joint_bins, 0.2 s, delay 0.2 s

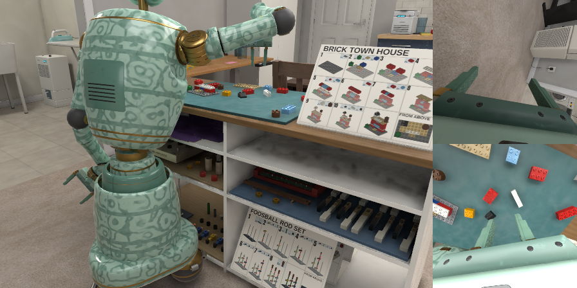R joints 142 61 -113 103 145 -114 58, 518 -340 942, -1 1 -100, 33 -94 -1, 43. L joints -15 0 3 63 114 81 17, 18 392 362, -43 63 -64, -4 70 72, 110. Torso joints 161. Base. Camera -969 -841 1148, 84 41 -36, 43 -90 -1

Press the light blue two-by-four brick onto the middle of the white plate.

128 139 127 110 125 119 125 100 128 128 128 128 128 128 128 255 128 128 128 128
